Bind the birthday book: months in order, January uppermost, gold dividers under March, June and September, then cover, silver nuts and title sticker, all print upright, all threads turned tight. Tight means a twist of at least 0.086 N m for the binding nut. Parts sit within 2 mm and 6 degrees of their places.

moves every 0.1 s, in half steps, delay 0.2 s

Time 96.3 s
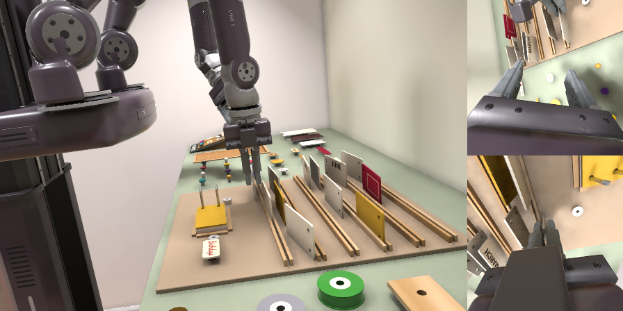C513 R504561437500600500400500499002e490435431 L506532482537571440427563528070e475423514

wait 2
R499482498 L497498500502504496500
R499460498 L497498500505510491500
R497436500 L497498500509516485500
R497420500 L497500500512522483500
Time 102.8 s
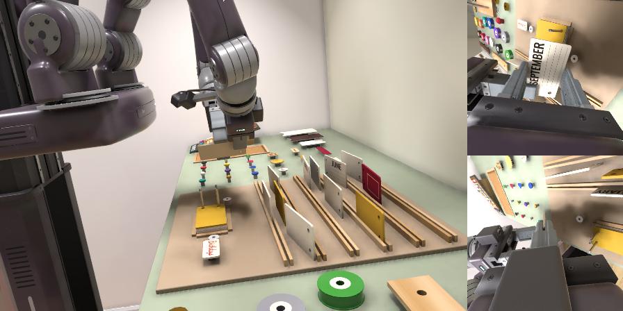C513 R499539437496571570504570429007e476433399 L490541438504571429496571571055e480431482

R498494497
R498488491
R499482483
R500474472500502503500
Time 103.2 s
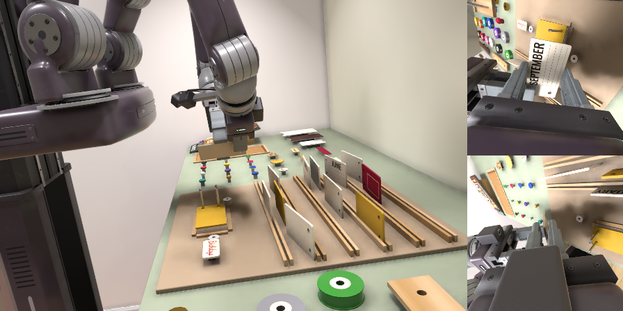C513 R499538436496571570504570429014e475432399 L490541438504571429496571571055e480431482

R505478468496508508500 L497498500501498502500
R510490471491516515500 L496500498503496508500
R513500474488522517500 L494502492507492515500
R514506473488524520500 L493502488510486523500
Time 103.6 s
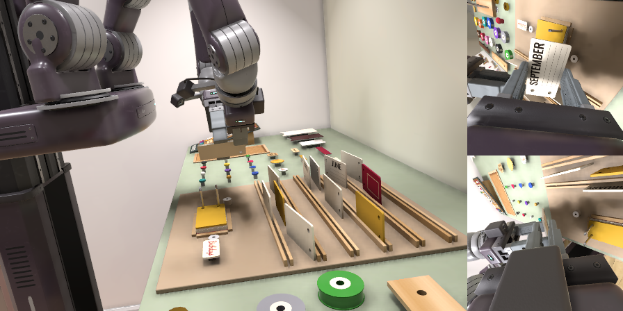C513 R500534430496572570500570428014e474429396 L490541438504571430495570571055e479431481

R513506474488524520500 L490504485513482526500
R514506476487526518500 L489504483514480527500
R513506477487526518500 L490504485517478528500
R514504476487526518500 L490504485517478525500
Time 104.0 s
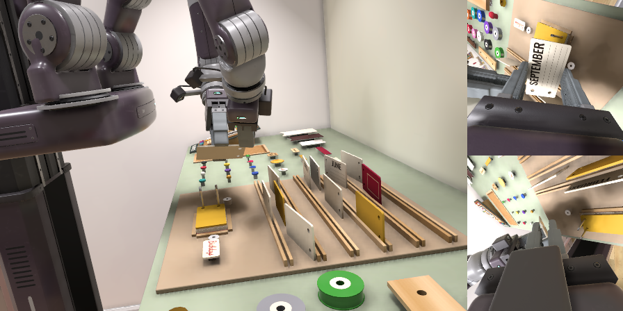C513 R504535424497577563477561424014e475428395 L489542435499576435478563574055e478430477

R515504478488526517500 L492504483519478523500
R515506478487526516500 L492504483517476522500
R514506476487528516497 L492504483519474521500
R516506475487530516500 L490504485519474521500
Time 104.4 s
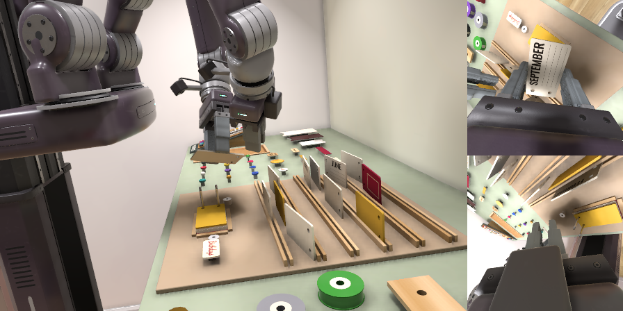C513 R508537418497583555451547426014e478427394 L487543431493584447451543576055e476427470

R513506474487530516500 L493504485519474518500
R516504475487530516500 L493504485520472515500
R516504475487530516500 L492502483520472515500
R516506475487530513500 L490502485520470512500
